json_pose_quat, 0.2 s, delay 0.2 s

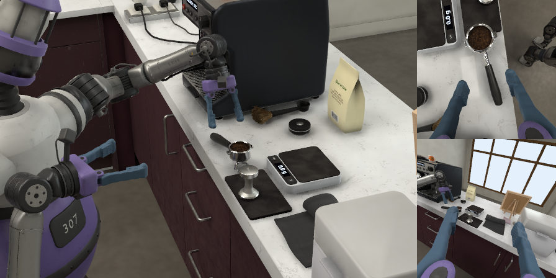R 358 -23 329, 41 91 -7, 91 -41 -3, 100. L 296 566 103, 32 -25 -92, -63 -78 -1, 70. Camera 1050 -983 1067, -40 76 -51, 89 45 -2
{"right": {"position": [0.358, -0.023, 0.329], "rotation": [0.377, -0.620, -0.389, -0.568], "gripper": 0.100}, "left": {"position": [0.296, 0.566, 0.103], "rotation": [0.064, 0.922, -0.329, 0.195], "gripper": 0.070}}

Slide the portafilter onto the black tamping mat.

{"right": {"position": [0.359, -0.023, 0.329]}, "left": {"position": [0.300, 0.563, 0.073], "rotation": [0.053, 0.933, -0.324, 0.150]}}
